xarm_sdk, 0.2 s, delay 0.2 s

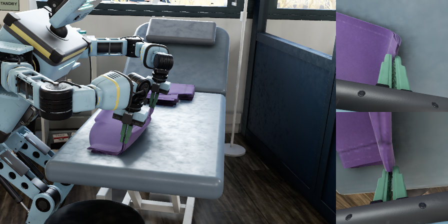R 484 -223 779, -20 0 -98, 98 -4 -20, 5. L 502 209 777, -21 2 -98, 98 -3 -21, 3. Base. Camera 828 -1588 1358, -13 94 -32, 99 15 4
right.set_servo_cartesian([484.0, -222.8, 779.0, -168.4, 0.2, 87.7])
right.set_gripper_position(37)
left.set_servo_cartesian([502.0, 209.3, 777.4, -167.9, -0.6, 87.9])
left.set_gripper_position(27)
base.move(0.0, 0.0, 0.0)

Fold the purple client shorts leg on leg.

right.set_servo_cartesian([513.4, -224.6, 754.6, -166.2, 0.3, 87.8])
right.set_gripper_position(53)
left.set_servo_cartesian([531.3, 207.9, 753.3, -166.0, -0.5, 87.9])
left.set_gripper_position(7)
base.move(-0.2, 0.1, 0.0)
